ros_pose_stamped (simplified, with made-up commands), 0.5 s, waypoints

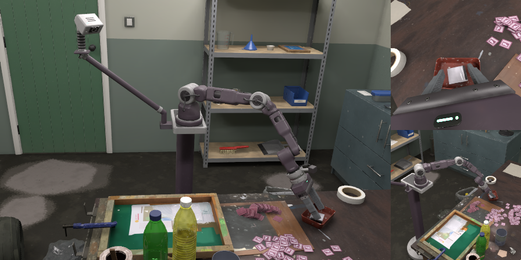R 559 474 30, 35 52 -78, 83 -56 0, 67. Camera 1698 -178 852, -92 12 -38, 12 99 4
pose: {position: {x: 0.5591, y: 0.4739, z: 0.0296}, orientation: {x: -0.834, y: -0.440, z: -0.294, w: 0.154}}
gripper: {position: 0.0671}

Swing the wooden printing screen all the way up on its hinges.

pose: {position: {x: 0.5364, y: 0.4155, z: 0.0878}, orientation: {x: -0.782, y: -0.568, z: -0.235, w: 0.100}}
gripper: {position: 0.0761}
